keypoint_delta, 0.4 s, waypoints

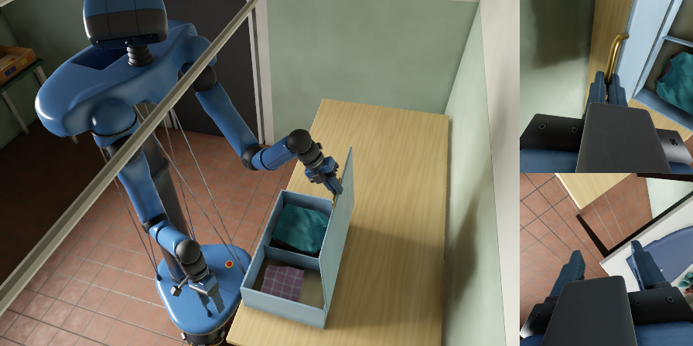R -238 1234 643, 23 92 -32, 76 -38 -53, 66. L 190 989 906, 54 82 -19, -77 58 27, 8. Base. Camera 1469, -5 70 71, 100 7 0

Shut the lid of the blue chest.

R500499501500501500499501500 L434518524521487493512488496 B500500500
